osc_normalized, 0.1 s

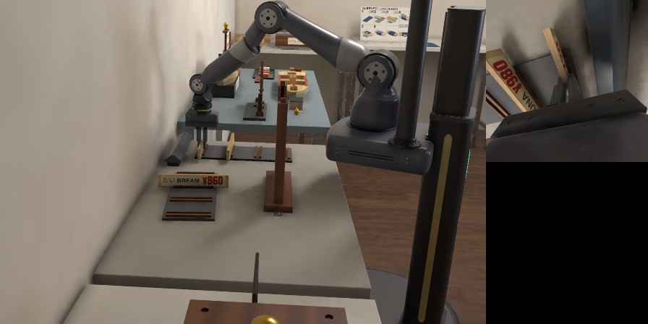R 646 32 35, 0 0 -100, 93 36 0, 8. Base. Camera -253 1674 635, 39 -86 -33, -91 -42 2

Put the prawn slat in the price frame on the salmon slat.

[-0.013, 0.018, 0.074, 0.000, 0.000, 0.000, 1.00, 0.000, 0.000, 0.000]
